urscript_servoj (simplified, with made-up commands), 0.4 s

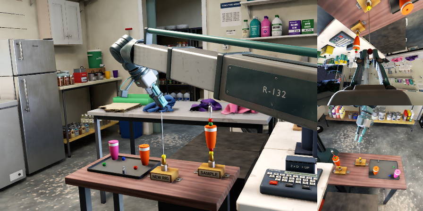R joints 27 99 149 149 -36 -99 87, 652 -450 1062, -29 -50 -82, 86 -50 0, 13. Torso joints 636. Camera 169 520 1229, 45 -88 -16, -89 -45 -5
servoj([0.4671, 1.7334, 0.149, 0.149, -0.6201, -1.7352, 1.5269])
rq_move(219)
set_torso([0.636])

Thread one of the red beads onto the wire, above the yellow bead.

servoj([0.4665, 1.7102, 0.147, 0.147, -0.6176, -1.7162, 1.5413])
rq_move(230)
